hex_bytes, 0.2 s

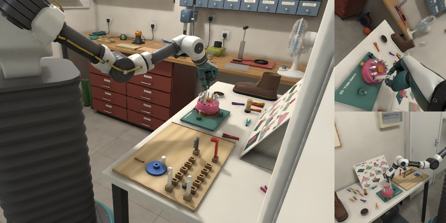R 203 372 1022, 21 97 -15, 57 1 82, 2, tips 15 35 124, 16 57 125, 7 45 62, -10 43 56, -22 42 51. Base. Camera 535, 2 45 90, 100 -5 0

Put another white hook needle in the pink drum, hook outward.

8177FA83B81A81E834FFF800800800800800800800800800800800800800800800800800800
